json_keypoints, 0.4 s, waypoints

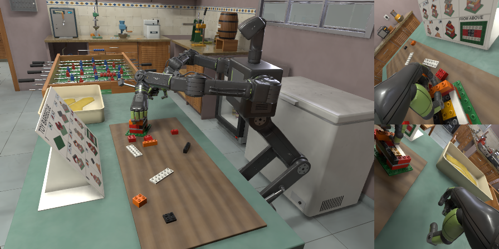R 488 -175 88, 0 -1 -100, 99 10 0, 27, tips 16 18 106, 17 76 108, 6 43 74, -10 40 66, -21 39 60. L 608 84 65, 2 4 -100, -22 -98 -4, 4, tips 18 -32 106, 20 -59 108, 7 -45 62, -10 -43 56, -22 -42 51. Base. Camera 606 1221 581, -19 -89 -42, -98 19 4
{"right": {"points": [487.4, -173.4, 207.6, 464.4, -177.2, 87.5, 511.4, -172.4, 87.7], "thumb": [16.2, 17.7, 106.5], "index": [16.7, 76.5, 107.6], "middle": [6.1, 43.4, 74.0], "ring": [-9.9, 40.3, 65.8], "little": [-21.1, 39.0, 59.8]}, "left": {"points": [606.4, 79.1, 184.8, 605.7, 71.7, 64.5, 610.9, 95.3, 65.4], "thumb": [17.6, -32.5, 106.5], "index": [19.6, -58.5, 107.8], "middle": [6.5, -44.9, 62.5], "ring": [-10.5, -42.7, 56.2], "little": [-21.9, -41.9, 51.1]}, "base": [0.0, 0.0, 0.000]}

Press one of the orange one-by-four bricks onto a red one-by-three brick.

{"right": {"points": [486.9, -173.5, 208.1, 464.0, -177.3, 88.0, 511.0, -172.5, 88.2], "thumb": [16.1, 17.2, 105.9], "middle": [5.8, 43.5, 73.7], "ring": [-10.0, 40.4, 65.9], "little": [-20.9, 38.9, 59.7]}, "left": {"points": [606.4, 78.4, 183.4, 605.1, 70.0, 63.0, 610.8, 95.7, 64.1], "thumb": [17.8, -29.6, 106.5], "index": [19.7, -60.6, 107.9], "middle": [6.5, -44.9, 62.4], "ring": [-10.2, -42.6, 56.0], "little": [-21.1, -41.1, 51.8]}, "base": [0.0, 0.1, 0.000]}
